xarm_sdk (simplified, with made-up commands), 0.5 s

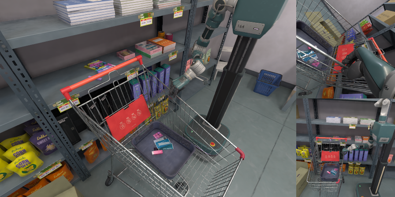R 460 -183 892, 18 -29 -94, 96 -14 23, 0, tips 14 36 123, 25 48 125, 4 50 122, -11 43 56, -22 42 51. Camera 1110 200 1495, -55 -52 -65, -68 73 -1
arm.set_servo_cartesian([460.1, -183.1, 892.4, 166.5, 14.7, 78.4])
arm.set_gripper_position(0)
arm.move_thumb(14.0, 35.8, 123.4)
arm.move_index(24.6, 48.2, 124.6)
arm.move_middle(3.8, 49.8, 121.6)
arm.move_ring(-10.6, 42.8, 55.8)
arm.move_little(-21.8, 41.6, 50.8)

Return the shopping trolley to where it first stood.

arm.set_servo_cartesian([460.0, -183.0, 892.7, 166.5, 14.7, 78.4])
arm.set_gripper_position(500)
arm.move_thumb(15.0, 8.5, 124.6)
arm.move_index(24.5, 82.3, 126.0)
arm.move_middle(5.7, 82.2, 125.6)
arm.move_ring(-10.5, 41.1, 61.5)
arm.move_little(-21.4, 40.0, 55.4)
